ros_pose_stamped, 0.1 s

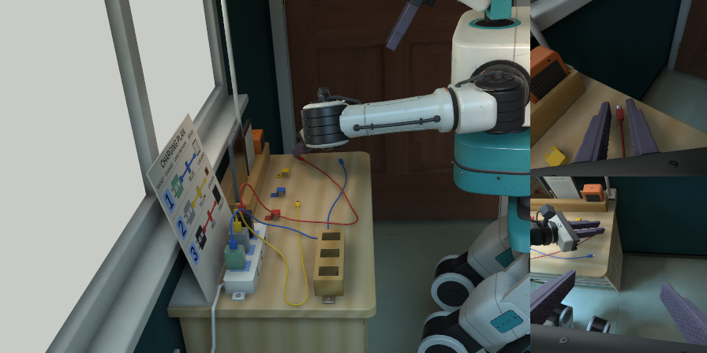R 327 -250 278, 46 23 -85, 19 -97 -16, 128. L 544 -76 29, 63 -48 -61, -61 -79 0, 24. Camera 34 1361 709, 36 -82 -44, -93 -35 -10
right_pose: {position: {x: 0.3266, y: -0.2500, z: 0.2775}, orientation: {x: -0.960, y: -0.070, z: -0.249, w: 0.104}}
right_gripper: {position: 0.1280}
left_pose: {position: {x: 0.5436, y: -0.0764, z: 0.0292}, orientation: {x: 0.850, y: -0.288, z: 0.417, w: 0.141}}
left_gripper: {position: 0.0236}

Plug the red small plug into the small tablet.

right_pose: {position: {x: 0.3266, y: -0.2499, z: 0.2775}, orientation: {x: -0.960, y: -0.070, z: -0.249, w: 0.104}}
left_pose: {position: {x: 0.5433, y: -0.0765, z: 0.0167}, orientation: {x: 0.850, y: -0.288, z: 0.417, w: 0.141}}
